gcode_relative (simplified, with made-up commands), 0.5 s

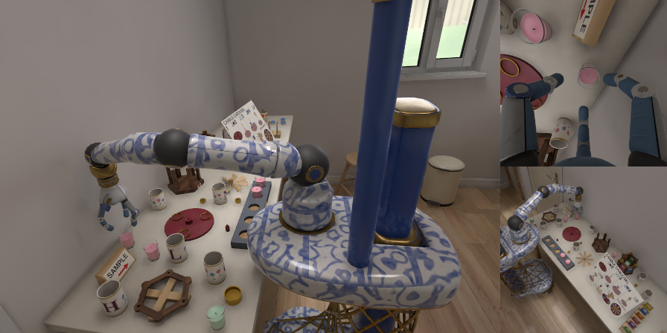R 676 6 930, -2 2 -100, 99 -13 -2, 68, tips 0 -43 146, 36 21 146, -36 21 146. Base. Camera 61 652 1491, 20 -87 -46, -98 -19 -8

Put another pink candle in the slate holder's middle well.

G91 G1 X6.2 Y5.0 Z-16.7 A0.1 B0.1 C-0.3 S68.9
